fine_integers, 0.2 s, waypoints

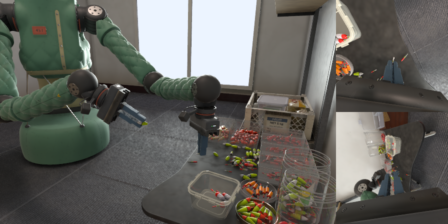R 918 290 455, 50 71 -50, -23 -45 -86, 10. L 943 488 332, 2 -4 -100, -100 -3 -2, 2. Camera 1546 152 684, -90 32 -30, 34 94 -1
91796,29028,45525,-20425,5736,-4122,1018,94349,48841,33241,22367,-21789,661,164

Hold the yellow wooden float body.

91859,28931,45488,-20441,5714,-4063,1,94260,48356,29676,22161,-22164,114,0
